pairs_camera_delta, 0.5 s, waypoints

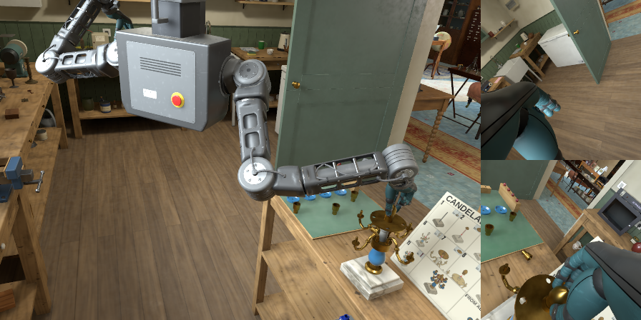R 440 145 1044, -7 89 45, 70 -28 66, 20, tips 14 32 124, 24 66 125, 6 67 124, -10 40 64. L -515 -535 1599, -6 89 46, -43 39 -81, 96, tips 15 12 123, 21 -106 124, 4 -106 125, -13 -107 122. Base. Camera 861, 6 -89 -46

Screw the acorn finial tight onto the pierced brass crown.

R: position x=+0 y=+0 z=+1 rotation rx=-3.4 ry=+52.4 rz=+26.8 grip=-16 thumb thumb_x=+4 thumb_y=+20 thumb_z=-7 index index_x=-2 index_y=-11 index_z=-3 middle middle_x=+0 middle_y=-8 middle_z=-3 ring ring_x=+0 ring_y=+0 ring_z=-6 | L: position x=+0 y=+0 z=+0 | base forward=+0 left=+0 turn_left=+0.0
